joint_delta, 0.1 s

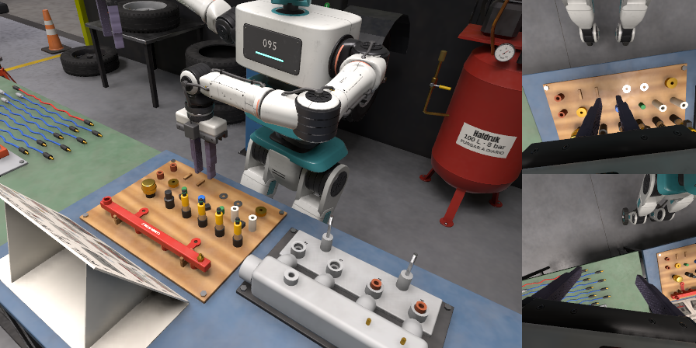R joints 164 74 -134 97 -69 115 -145, 350 -460 308, 0 0 -100, 26 97 0, 128. L joints 88 15 -90 100 89 -90 93, 399 6 69, -1 1 -100, -14 99 1, 34. Torso joints 384. Base. Camera 897 636 651, -61 -53 -60, -67 74 4

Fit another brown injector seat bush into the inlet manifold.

R499508497508495496502500 L493408495419490510510500 T506
